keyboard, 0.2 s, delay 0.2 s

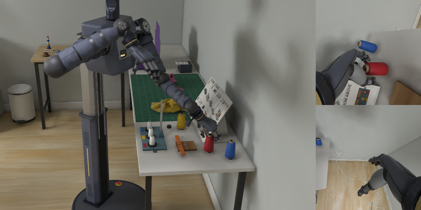R -39 544 1452, 0 100 0, 87 0 -49, 96, tips 15 -12 123, 21 106 124, 4 106 125, -13 107 122, -28 104 102. L 315 1032 1790, 14 94 31, -90 -1 44, 56, tips 15 -11 124, 24 -82 125, 7 -82 125, -10 -40 66, -21 -39 60. Base. Camera 1903, 1 42 91, 100 -2 0

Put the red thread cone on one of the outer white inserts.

L> x12 thumb 0 -1 0 index 0 1 0 middle 0 1 0
